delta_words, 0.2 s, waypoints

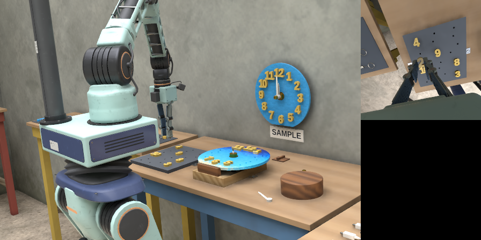R -90 442 1820, 0 100 0, 67 0 -75, 19. Base. Camera 535, -2 21 98, 100 8 0

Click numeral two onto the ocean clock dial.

R right 22 up 45 near 21 tipaway 0 close 19 B500500500
